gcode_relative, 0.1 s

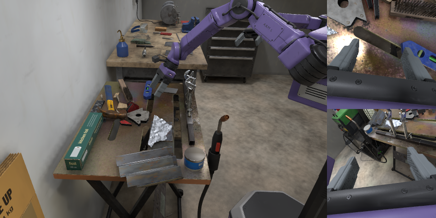R 425 -26 285, -8 92 -39, 97 -2 -25, 94. L 637 363 80, 24 46 -86, 89 -46 0, 82. Camera -112 1037 567, 62 -60 -51, -69 -73 3

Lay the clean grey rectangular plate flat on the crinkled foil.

T2 G91 G1 X8.5 Y-13.2 Z-1.1 A0.1 B-0.2 C-4.2 S82.2
